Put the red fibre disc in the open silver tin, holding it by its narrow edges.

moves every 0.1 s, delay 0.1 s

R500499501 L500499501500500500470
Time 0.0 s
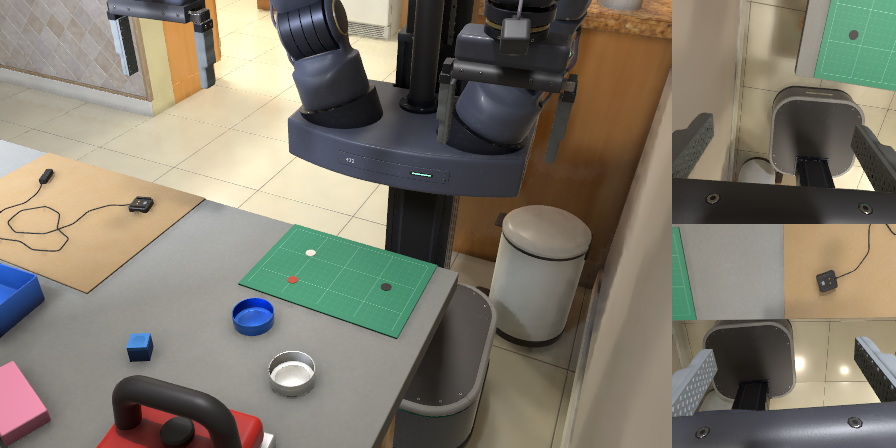C535 R445574439500600500407500538110e457509516 L546581402500600500407500538110e593508463

L497500501
L491501500
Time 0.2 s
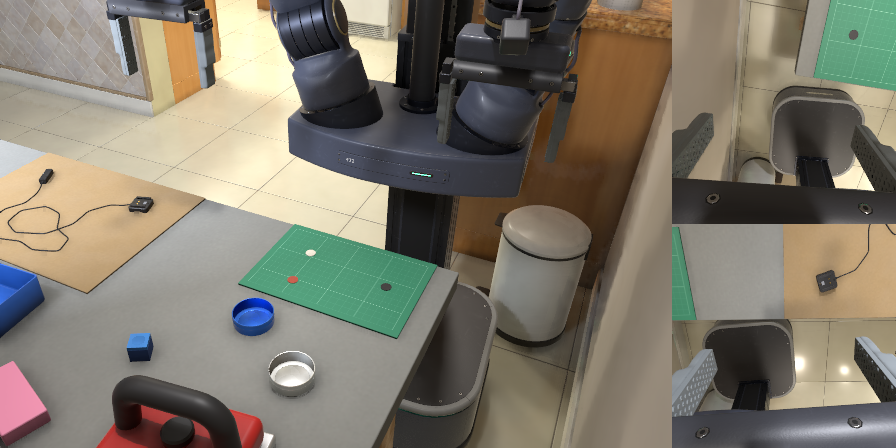C535 R445574439500600500407500538110e457509516 L546580402500600500407500538110e593508463

R501500501 L482503499500501500500
L472506499
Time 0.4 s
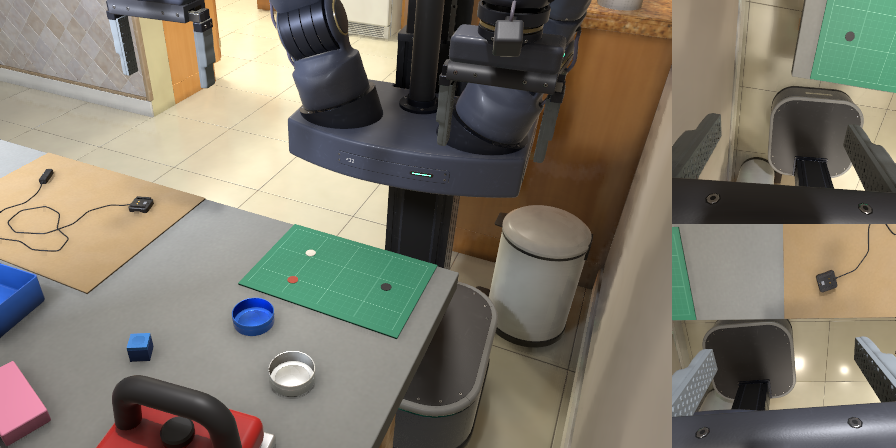C535 R445574439500600500407500538110e457509516 L543581402500600500407500537091e592508462

L463509499
L456512498499501500500
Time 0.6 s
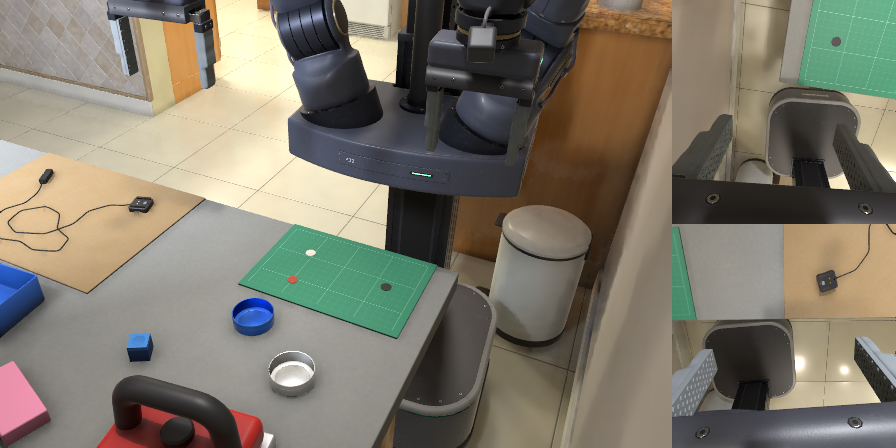C535 R445574439500600500407500538110e457509516 L537583401500600500408500538080e589509460

L452514497
L451516497500502501470
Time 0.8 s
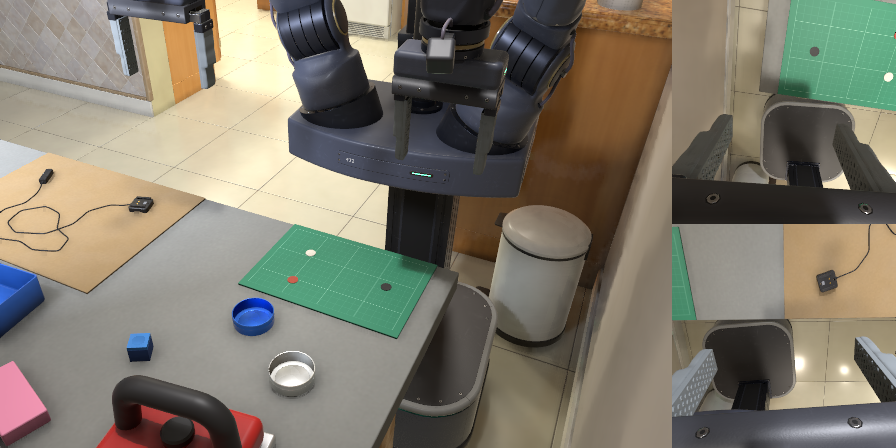C535 R445574439500600500407500538110e457509516 L527585400501600500408501539080e583510456

L453517497
L453519498
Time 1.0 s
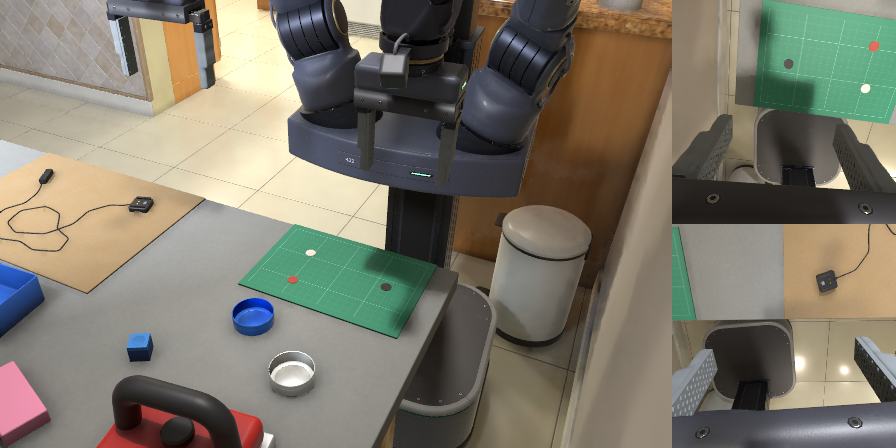C535 R445574439500600500407500538110e457509516 L517589400500600500408500540080e576513452

L455520498499501500500
L456523498
